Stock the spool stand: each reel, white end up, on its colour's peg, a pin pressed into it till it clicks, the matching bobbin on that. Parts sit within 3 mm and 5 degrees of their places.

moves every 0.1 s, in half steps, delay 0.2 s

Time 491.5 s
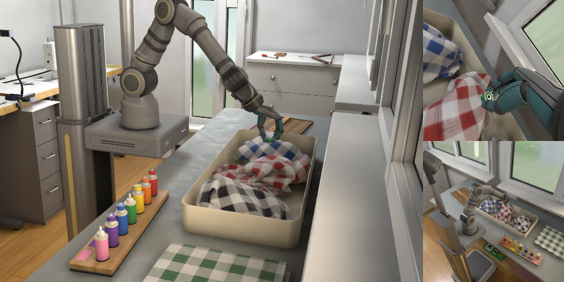C520 R545609559505600500600495504013t514525605i520552605m506550605e469520599

R415500394500530500500
R410500399500532500500e486500482
R404500404500532500500e486500482
R399500409500532500500e485498484
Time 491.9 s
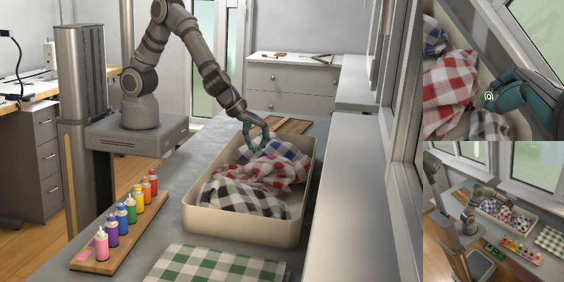C520 R530609539506600499599494486013t514525605i520552605m506550605e466520594

R396500414500532500500
R390502419500532502500
R386502426500534502500
R383502432500534502500t500509498m499497499
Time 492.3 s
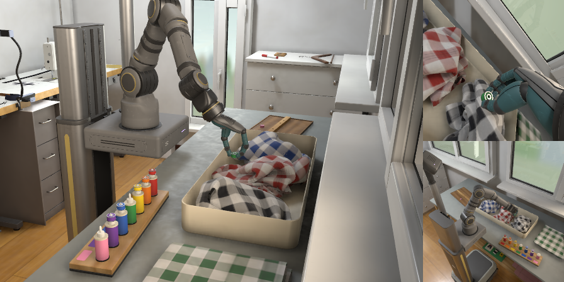C520 R513610525506600499595494468013t514525605i520552605m506550605e463519591

R382500436500536500500
R380500437500536500500
R379500439500536500500
R379502441500536502500
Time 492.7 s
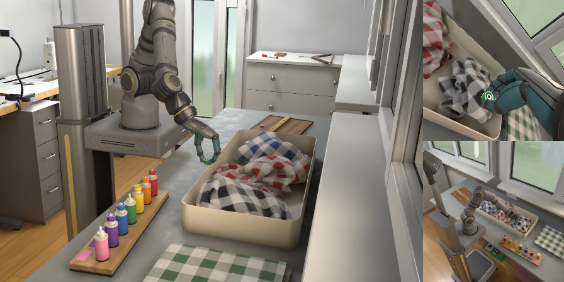C520 R494610514505600498586494450013t513526605i520553605m505550605e459519588

R379502441500538502500
R379504441500538500500
R379508439498540500500
R381518441500538500500
